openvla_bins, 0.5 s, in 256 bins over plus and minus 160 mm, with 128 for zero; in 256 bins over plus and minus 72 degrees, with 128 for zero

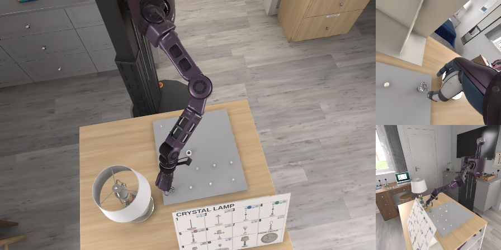R -79 261 1156, 3 43 90, -28 87 -41, 28, tips 13 11 105, 13 67 106, 5 37 62, -9 34 55, -18 33 50. Base. Camera 1248, -3 -42 -91

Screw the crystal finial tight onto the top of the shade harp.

132 141 154 129 128 128 53 128 133 127 128 124 128 128 128 128 128 128 128 128 128 128 128 128 128
